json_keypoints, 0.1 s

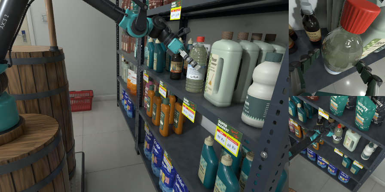R 231 789 992, 39 68 -62, 87 -50 0, 107. Camera 937 311 1130, -89 29 -34, 29 95 4
{"arm": {"points": [184.5, 707.2, 1065.9, 176.3, 820.8, 992.0, 286.6, 757.7, 992.1]}}

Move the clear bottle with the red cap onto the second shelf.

{"arm": {"points": [184.1, 707.5, 1065.2, 193.3, 811.2, 991.4, 268.9, 768.0, 991.5]}}
